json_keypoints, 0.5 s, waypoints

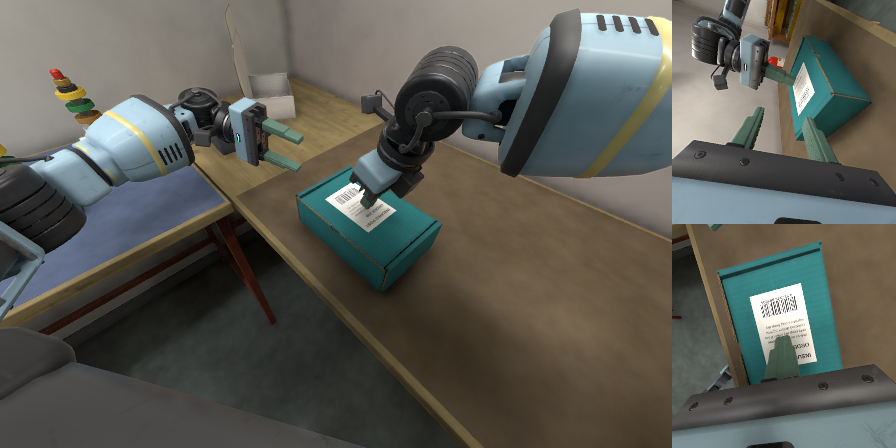R 544 31 99, 20 27 -94, 81 -58 0, 0. L 600 183 139, -19 -96 -18, 4 18 -98, 54. Base. Head 13 48. Camera 218 17 397, 65 15 -75, 22 -98 0
{"right": {"points": [520.0, -1.0, 211.7, 535.6, 37.2, 98.6, 551.9, 25.6, 98.6]}, "left": {"points": [622.5, 299.0, 161.0, 601.3, 190.0, 102.4, 598.7, 176.6, 175.3]}, "base": [0.0, 0.0, 0.000], "head": [0.222, 0.844]}

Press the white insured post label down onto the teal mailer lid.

{"right": {"points": [525.9, 8.3, 201.7, 541.7, 46.6, 88.7, 557.9, 34.9, 88.8]}, "left": {"points": [625.9, 312.0, 178.2, 604.4, 203.0, 119.3, 601.7, 189.5, 193.0]}, "base": [0.0, 0.1, 0.000], "head": [0.223, 0.844]}
